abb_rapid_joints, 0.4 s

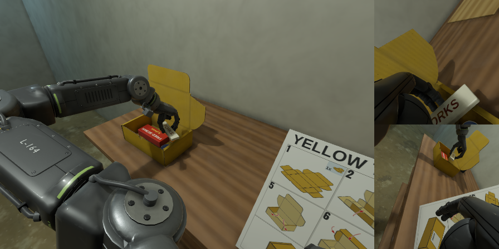R joints 89 23 -74 129 90 -67 16, 293 73 962, 0 0 -100, -3 100 0, 81, tips 12 -11 103, 20 89 104, 6 90 105, -8 34 56, -18 33 50. L joints 72 140 -79 114 112 -47 -21, 211 595 935, -1 5 -100, -98 -18 0, 26, tips 13 -19 105, 20 -56 106, 5 -57 105, -9 -35 47, -18 -35 43. Torso joints 606. Base. Head 69 33. Camera 83 85 1296, 30 78 -55, 93 -36 0
T_ROB_R: MoveAbsJ [89.2,22.8,-73.8,129.1,89.6,-67.0,16.1], vmax, fine, tool0;
T_ROB_R: g_MoveTo 80.6;
T_ROB_R: Set_thumb [12.3,-10.7,103.2];
T_ROB_R: Set_index [20.1,88.7,104.1];
T_ROB_R: Set_middle [5.7,89.6,105.1];
T_ROB_R: Set_ring [-8.4,34.0,55.7];
T_ROB_R: Set_little [-18.0,32.5,50.4];
T_ROB_L: MoveAbsJ [71.8,140.4,-79.1,114.1,111.7,-47.1,-20.6], vmax, fine, tool0;
T_ROB_L: g_MoveTo 25.7;
T_ROB_L: Set_thumb [12.6,-18.5,104.6];
T_ROB_L: Set_index [20.2,-56.4,106.2];
T_ROB_L: Set_middle [5.1,-57.1,105.0];
T_ROB_L: Set_ring [-8.8,-34.9,46.9];
T_ROB_L: Set_little [-18.3,-34.6,42.8];
Set_torso [606.2];
Set_base [0.0,0.0,0.0];
Set_head [68.8,33.2];

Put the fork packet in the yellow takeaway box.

T_ROB_R: Set_thumb [12.4,-10.1,103.2];
T_ROB_R: Set_index [20.1,88.7,104.2];
T_ROB_R: Set_ring [-8.5,34.0,55.8];
T_ROB_R: Set_little [-17.0,32.8,50.5];
T_ROB_L: MoveAbsJ [70.4,135.9,-84.1,95.9,109.3,-43.9,-16.4], vmax, fine, tool0;
T_ROB_L: g_MoveTo 11.2;
T_ROB_L: Set_thumb [13.3,-28.6,102.8];
T_ROB_L: Set_index [19.2,-49.3,104.6];
T_ROB_L: Set_middle [5.5,-54.2,103.5];
T_ROB_L: Set_ring [-9.0,-35.1,46.8];
T_ROB_L: Set_little [-17.9,-34.6,42.7];
Set_base [-0.1,0.1,0.0];
Set_head [68.7,33.3];
